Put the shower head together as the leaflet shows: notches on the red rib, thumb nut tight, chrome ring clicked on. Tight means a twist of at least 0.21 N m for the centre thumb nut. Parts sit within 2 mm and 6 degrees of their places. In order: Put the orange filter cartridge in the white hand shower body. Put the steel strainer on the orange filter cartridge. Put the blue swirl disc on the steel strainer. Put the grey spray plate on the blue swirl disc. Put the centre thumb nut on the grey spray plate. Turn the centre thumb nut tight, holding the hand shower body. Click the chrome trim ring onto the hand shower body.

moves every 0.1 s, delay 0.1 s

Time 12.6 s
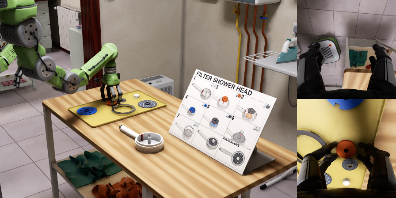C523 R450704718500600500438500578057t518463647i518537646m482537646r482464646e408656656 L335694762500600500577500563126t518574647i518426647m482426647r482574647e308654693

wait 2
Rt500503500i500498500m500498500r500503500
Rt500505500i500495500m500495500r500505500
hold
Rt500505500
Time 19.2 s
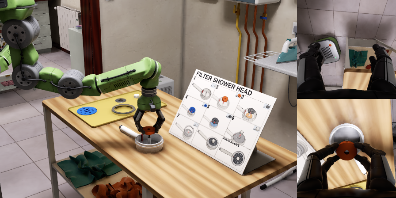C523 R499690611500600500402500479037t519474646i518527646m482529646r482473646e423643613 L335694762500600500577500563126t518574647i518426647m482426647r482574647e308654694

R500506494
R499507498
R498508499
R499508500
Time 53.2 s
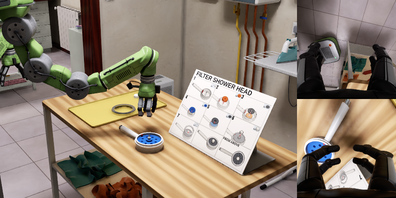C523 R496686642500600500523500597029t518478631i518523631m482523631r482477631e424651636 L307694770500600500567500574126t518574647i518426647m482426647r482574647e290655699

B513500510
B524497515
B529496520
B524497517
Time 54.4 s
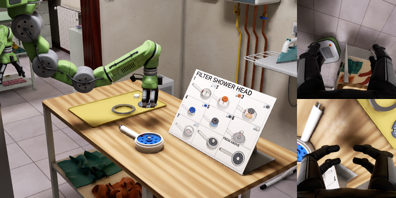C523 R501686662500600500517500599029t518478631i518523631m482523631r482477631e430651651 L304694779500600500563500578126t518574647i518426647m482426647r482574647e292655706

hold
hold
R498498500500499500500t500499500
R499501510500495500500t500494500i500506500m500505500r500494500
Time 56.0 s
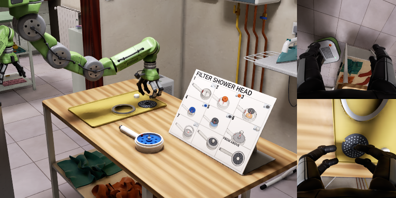C523 R499694715499600499429500570042t518471631i518528631m482529631r482471631e434644677 L304694779500600500563500578126t518574647i518426647m482426647r482574647e292655706

R499509517501490499500
R499511508501495499500
R499512502
R499508500
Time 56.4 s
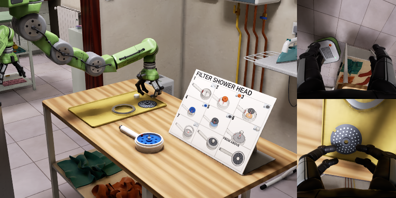C523 R499699722500600500420500560042t518471631i518528631m482529631r482471631e434643680 L304694779500600500563500578126t518574647i518426647m482426647r482574647e292655706

R499502499
R499499499500500500500
hold
hold
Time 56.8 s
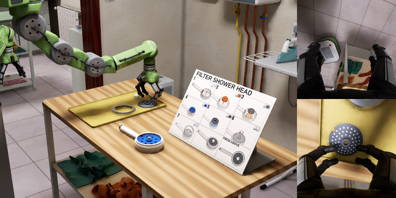C523 R498701722500600500420500560042t518471631i518528631m482529631r482471631e434643680 L304694779500600500563500578126t518574647i518426647m482426647r482574647e292655706

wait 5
R499504499t500505500i500497500m500497500r500502500
R499509499t500503499i500498499m500498499
R499512499t500505499i500495498m500495498r500505499
R499512499t500502500i500497500m500497500r500504500
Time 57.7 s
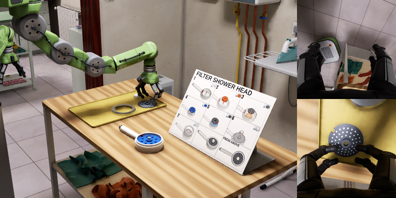C523 R499703722500600500420500560037t518474631i518527631m482527631r482473631e434643679 L304694779500600500563500578126t518574647i518426647m482426647r482574647e292655706

R499511499t500501499i500497499m500497499r500503499
R499509499t500499501i500499501m500499501r500501501
R499504500t500499500i500498500m500498500r500502500
R499501500t500502500i500495499m500495499r500505499
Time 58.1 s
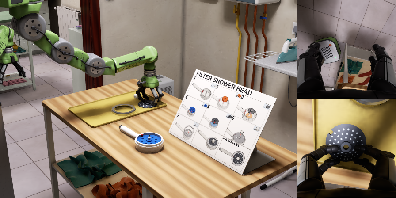C523 R499708722500600500420500560033t518475630i518524630m482524630r482476630e434644679 L304694779500600500563500578126t518574647i518426647m482426647r482574647e292655706

Rt500501500i500501500m500500501r500501500
Rm500501500r500499500
Rt500502500i500498501m500498501r500502501
Rt500508500i500493500m500495500r500504500
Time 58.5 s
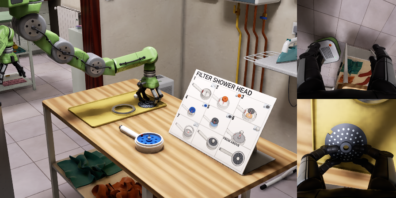C523 R499708722500600500420500560031t518476631i518523630m482523630r482477630e434644679 L304694779500600500563500578126t518574647i518426647m482426647r482574647e292655706

Rt500511500i500490500m500491500
Rt500504500i500495500m500495500r500505500
Rt500497500i500501500m500495500r500505500
Ri500500499m500497500
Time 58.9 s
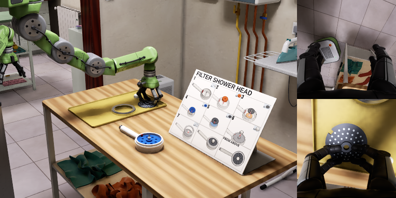C523 R499708722500600500420500560021t518482632i518519632m482516630r482482630e434644679 L304694779500600500563500578126t518574647i518426647m482426647r482574647e292655706

Rt500500499i500497499m500499500r500501500
R499499499t500504498i500493497m500497498r500502498
Rt500506497i500490496m500494496r500505496
Rm500493496r500506496
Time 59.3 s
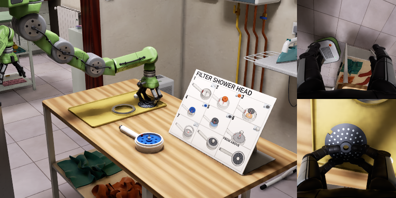C523 R499708722500600500420500560021t518480630i518517630m482513630r482486630e434644679 L304694779500600500563500578126t518574647i518426647m482426647r482574647e292655706

R499498499t500507498i500490496m500494497r500506498
R499493499m500496499
R499485499i500490496
R499473499
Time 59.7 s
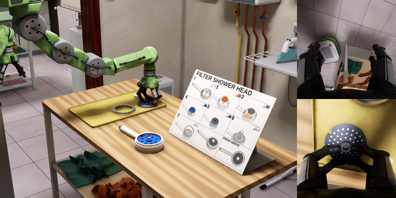C523 R499707722500600500420500560019t518481631i518516631m482506626r482492627e434644679 L304694779500600500563500578126t518574647i518426647m482426647r482574647e292655706

R499465496500502500500
R499464481500511500500
R499468465500522500500
R498480451500530501500
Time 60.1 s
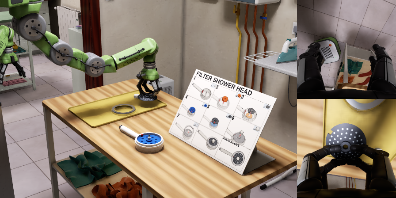C523 R499694717501600500426500567019t518481631i518516631m482506627r482492627e433645676 L304694779500600500563500578126t518574647i518426647m482426647r482574647e292655706

R499491445500535501500
R498498441499537501500
R499498442499537501500
R499498442499537501500
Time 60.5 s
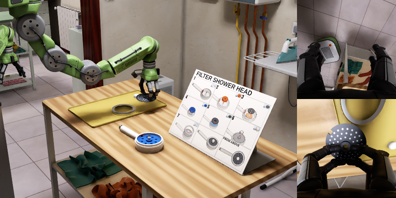C523 R499690695501600501466499594019t518481631i518516631m482506627r482492627e430651664 L304694779500600500563500578126t518574647i518426647m482426647r482574647e292655706

R499498442499537501500
R498498441499537501500
R498497441499537501500t500507496i500491496
R498498441499536501500
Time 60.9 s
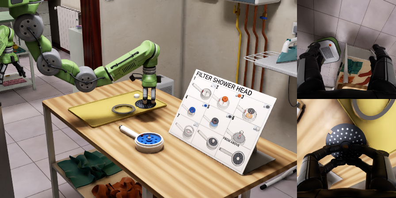C523 R499689672500600501517499599019t518481631i518516631m482506627r482492627e428654654 L304694779500600500563500578126t518574647i518426647m482426647r482574647e292655706

R499498442500536500500
R499498442500537500500
R498497443499537500500
R498497442499536501500
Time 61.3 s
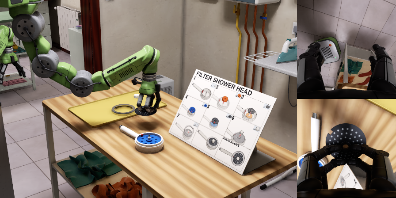C523 R499689648500600501564499577019t518481631i518516631m482506627r482492627e427654644 L304694779500600500563500578126t518574647i518426647m482426647r482574647e292655706

R498497442499536500500
R499497442499536500500
R499498444499536500500
R498498448500533500500
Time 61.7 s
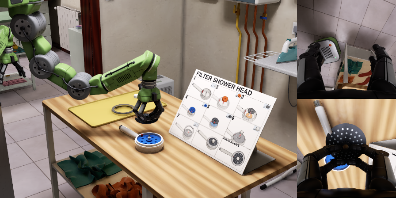C523 R499688625500600500593500536019t518481631i518516631m482506627r482492627e429653634 L304694779500600500563500578126t518574647i518426647m482426647r482574647e292655706

R498498453500529500500t500506496i500491496
R498501464499522500500
R499505476499515500500
R499509488499508499500m500500501
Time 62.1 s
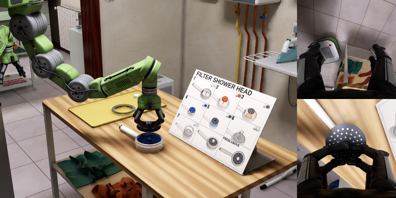C523 R499689607499600500600501499019t518482631i518516631m482506627r482492627e430653627 L304694779500600500563500578126t518574647i518426647m482426647r482574647e292655706

R499511495
R498508499
R498502499500500500500
hold
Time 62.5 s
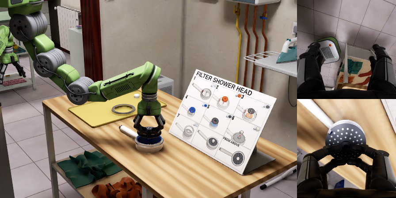C523 R499693605500600500600500494019t518482631i518516631m482507628r482492627e430655627 L304694779500600500563500578126t518574647i518426647m482426647r482574647e292655706

Ri500491496r500499501
R499499500
Rt500505498
hold
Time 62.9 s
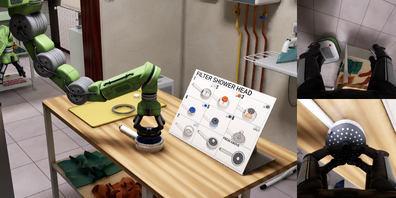C523 R499693605500600500600500494019t518482631i518517632m482507628r482491628e430655627 L304694779500600500563500578126t518574647i518426647m482426647r482574647e292655706

Rm500501500
Rt500505497i500492496
hold
R498502499500502500500
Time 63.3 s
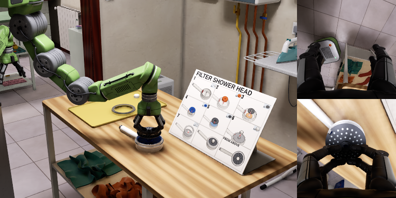C523 R499693605500600500600500494019t518481631i518516631m482507628r482491628e430655627 L304694779500600500563500578126t518574647i518426647m482426647r482574647e292655706

R498505498500504500500
R498507499
R499507499m500499500
R499508500500501499500t500506497
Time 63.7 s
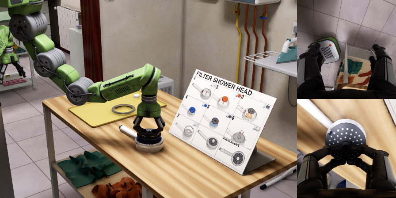C523 R499695605499600500600501490019t518481631i518516631m482507628r482491628e429656627 L304694779500600500563500578126t518574647i518426647m482426647r482574647e292655706

R499508499r500501500
R499507499
R499506499
R499504500
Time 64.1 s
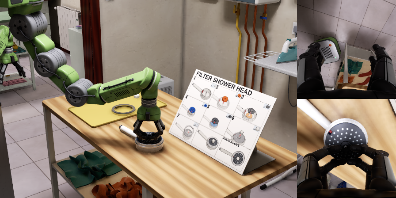C523 R499699605500600500599500490019t518481631i518516632m482507628r482491628e428657627 L304694779500600500563500578126t518574647i518426647m482426647r482574647e292655706

hold
Rt500505497m500501500r500499500
hold
Rt500504498i500494497
Rt500501499i500498499
Rt500499500i500501500
Rm500501500r500499500
Rt500498500i500503500m500502500r500498500
Rt500497500i500503500m500503500r500497500
Rt500495500i500506500m500507501r500493501
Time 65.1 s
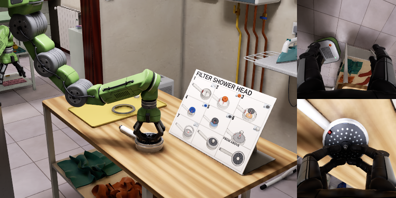C523 R499700605500600500599500490022t518480631i518518631m482509628r482490628e428657628 L304694779500600500563500578126t518574647i518426647m482426647r482574647e292655706

Rt500493501i500508500m500514502r500487502
Rt500496500m500514502
Ri500504499r500491501
Rt500501499i500501499r500496501
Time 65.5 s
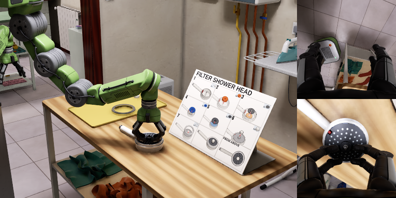C523 R499700605500600500599500490035t518474631i518525631m482521630r482478630e428657628 L304694779500600500563500578126t518574647i518426647m482426647r482574647e292655706

hold
Rr500499501
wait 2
R498491500
R499483500
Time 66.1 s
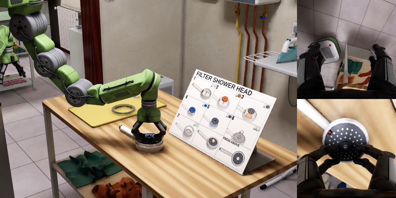C523 R499699605500600500599500490034t518475631i518525631m482524630r482475631e428657628 L304694779500600500563500578126t518574647i518426647m482426647r482574647e292655706

R499477499
R499478499
R499485499
hold
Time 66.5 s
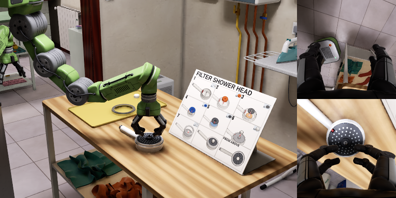C523 R499691605501600500599499490034t518475631i518525631m482524630r482475631e430655627 L304694779500600500563500578126t518574647i518426647m482426647r482574647e292655706

hold
R499499500
hold
Rm500501501
Rt500496505i500505505m500505506r500495505
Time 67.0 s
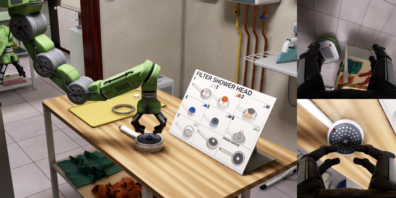C523 R499690605500600500599500490035t518475631i518525631m482525631r482475631e430654627 L304694779500600500563500578126t518574647i518426647m482426647r482574647e292655706

Rt500482514i500519514m500519514r500481514
Rt500467516i500536516m500536516r500463516
Rt500461511i500541511m500541511r500459511
Rt500471504i500527504m500528504r500473504
Rt500482499i500516499m500517499r500484499
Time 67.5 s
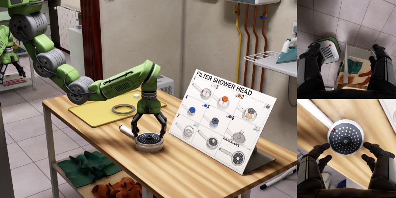C523 R499691605500600500599500490110t518438648i518564648m482564648r482436648e430654627 L304694779500600500563500578126t518574647i518426647m482426647r482574647e292655706

Ri500506499
hold
R498498500t500503500i500498500m500498500r500501500 Lt500498500i500502500m500502500r500498500
R498493505500498500500t500511500i500491500m500491500r500508500 Lt500492500i500508500m500508500r500492500
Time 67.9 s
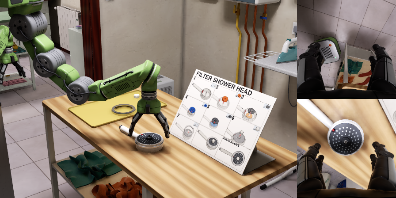C523 R499690605500600500599500490126t518427646i518573647m482574647r482427647e430654627 L304694779500600500563500578126t518574647i518426647m482426647r482574647e292655706

R497487513500496500500t500514500i500488500m500488500r500511500 Lt500488500i500512500m500512500r500488500
R496489529500493500500i500489500m500489500r500510500 Lt500489500i500511500m500511500r500489500
R494495545500489500500t500507500i500489500m500489500r500510500 Lt500491500i500511500m500511500r500489500
R494500554500486500500t500504500i500489500m500489500r500510500 Lt500494500i500511500m500511500r500489500
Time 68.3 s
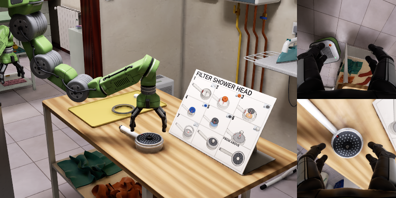C523 R498687616500600500600500499102t518441647i518559647m482560647r482439647e428653632 L304694779500600500563500578105t518560647i518440647m482440647r482560647e292655706

R494501557500485500500t500504500i500489500m500489500r500510500 Lt500496500i500511500m500511500r500489500
R494502558501486501500t500505500i500489500m500489500r500510500 Lt500495500i500511500m500511500r500489500
R494502557501486501500t500506500i500489500m500489500r500510500 Lt500493500i500511500m500511500r500489500
R494502557501485500500t500507500i500489500m500489500r500510500 Lt500492500i500511500m500511500r500489500
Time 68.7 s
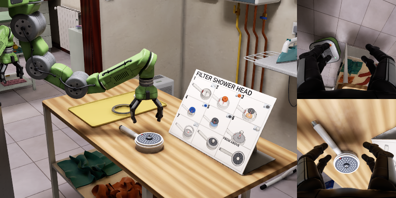C523 R495688640500600500598500520083t518447647i518546647m482547647r482451647e424653642 L304694779500600500563500578085t518554647i518453647m482453647r482547647e292655706

R493502557501485500500t500508500i500488500m500489500r500511500 Lt500492500i500512500m500512500r500488500
R493502558501486500500t500509500i500488500m500488500r500511500 Lt500492500i500511500m500511500r500489500
R493502558500486500500t500509500i500495500m500495500r500512500 Lt500491500i500505500m500505500r500495500
R494502557500485500500t500508500i500495500m500495500r500505500 Lt500491500i500504500m500504500r500496500
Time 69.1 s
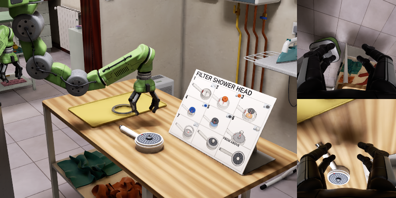C523 R493689664500600499592500540060t518458647i518534647m482535647r482464647e422654651 L304694779500600500563500578063t518543647i518465647m482465647r482535647e292655706

R494501557501485500500t500510500m500496500r500505500 Lt500490500
R494501557501486500500t500502500i500495499m500495499r500504499 Lt500493499i500514497m500514497r500486497
R494501558501486500500t500505499i500489498m500488498r500511498 Lt500499500i500501500m500501500r500499500
R494501557501485500500t500503500i500499500m500499500r500501500 Lt500498500i500499500m500499500r500501500
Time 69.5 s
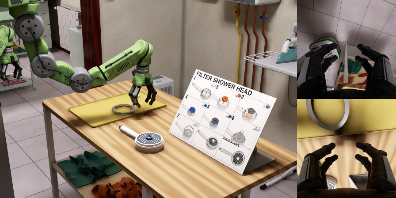C523 R491690687500600499582501558049t518464647i518529646m482529646r482470646e423654661 L304694779500600500563500578046t518534646i518473646m482473646r482527646e292655706

R493501557501485500500t500504500i500498500m500497500r500503500
R493501557501485499500i500505501m500505501r500496501
R493501557501486499500t500501500
R494501557501486500500t500501500r500497500
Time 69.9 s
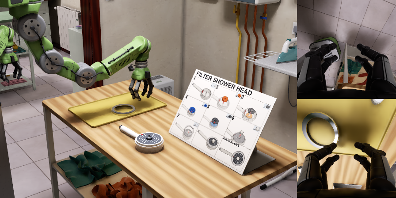C523 R488691711500600499568501574045t518468647i518529647m482529647r482471647e425651673 L304694779500600500563500578050t518533647i518467647m482467647r482533647e292655706

R494501556501486500500
R494501553501486499500
R494501548502488499500
R496503536502491499500
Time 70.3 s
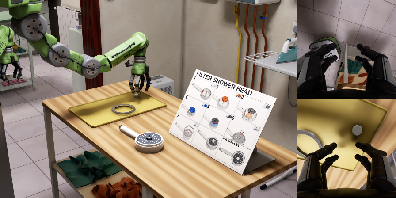C523 R486693733500600499552501585046t518469647i518531647m482531647r482469647e428645685 L304694779500600500563500578050t518533647i518467647m482467647r482533647e292655706

R497506525501494500500
R498510512501496500500
R500512504
R500510499
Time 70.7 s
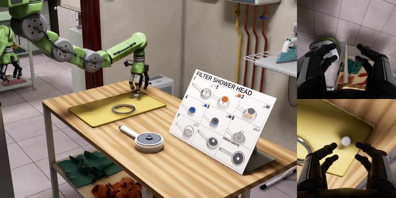C523 R485697740499600500547501588046t518469647i518531647m482531647r482469647e428642689 L304694779500600500563500578050t518533647i518467647m482467647r482533647e292655706

hold
hold
hold
hold
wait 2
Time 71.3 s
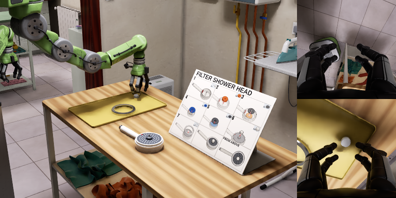C523 R485698740500600500547500588046t518469647i518531647m482531647r482469647e428642688 L304694779500600500563500578050t518533647i518467647m482467647r482533647e292655706

L499499499
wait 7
R499506498t500502500i500498500m500498500r500502500
R500513498i500497500m500497500r500503500
R500517498t500506499i500492498m500492498r500508498
R500514498t500501500i500499500m500499500r500501500
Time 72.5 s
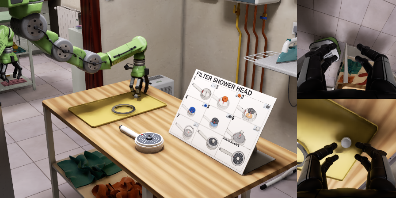C523 R485701740499600500547500588042t518471647i518529647m482529647r482471647e428643688 L304694779500600500563500578050t518533647i518467647m482467647r482533647e292655706

R499508499t500504499i500495499m500495499r500505499
R499502499t500500501i500501501m500501501r500499501
hold
hold
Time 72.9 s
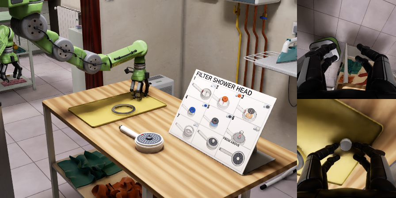C523 R486705740500600500547500588036t518474646i518525646m482525646r482474646e428643688 L304694779500600500563500578050t518533647i518467647m482467647r482533647e292655706

Rt500503499i500498500m500498500r500502500
Rt500506499i500495500m500496500r500508500
Rt500506500r500510500
Ri500495500m500496500r500505500
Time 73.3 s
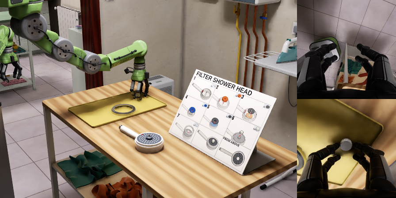C523 R486705740500600500547500588028t518478646i518523646m482523646r482478647e428643688 L304694779500600500563500578050t518533647i518467647m482467647r482533647e292655706

Rt500504500i500495500m500496500r500505500
Rt500499500i500500499m500496500r500504500
Rt500499500i500501500m500496500
Rt500504499i500496499m500498499r500503499
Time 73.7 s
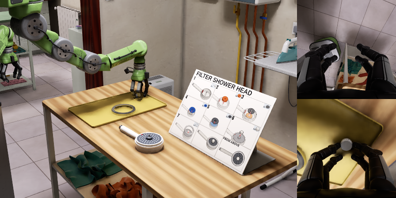C523 R486705740500600500547500588028t518478647i518522646m482519646r482482647e428643688 L304694779500600500563500578050t518533647i518467647m482467647r482533647e292655706

Rt500508498i500490498m500494498r500507497
Rt500511496i500485495m500490496r500512495
R499498499i500485495m500490496
R499493499t500510497i500484495r500508498
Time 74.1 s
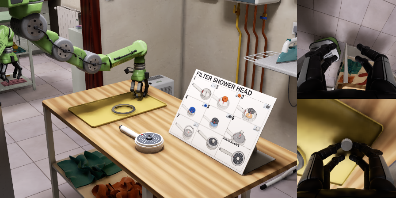C523 R486705740499600500547500588024t518481646i518521646m482510643r482492643e428643688 L304694779500600500563500578050t518533647i518467647m482467647r482533647e292655706

R499486499r500503499
R499474499500499499500m500499500
R497467498500495500500
R492469497500482500500
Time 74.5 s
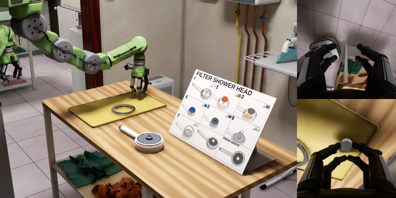C523 R485696740500600500545499590024t518480647i518520646m482509642r482494642e428643688 L304694779500600500563500578050t518533647i518467647m482467647r482533647e292655706

R488476496500468500500
R485486495499461500500
R485491495499459500500
R484496495499459501500
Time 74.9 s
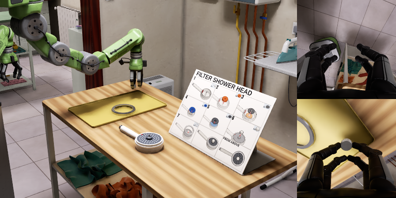C523 R480689738501600501497500600024t518480647i518520646m482508642r482494642e425645686 L304694779500600500563500578050t518533647i518467647m482467647r482533647e292655706

R485497495499459501500
R485498495500460500500
R485498495500460500500
R485498494500459500500
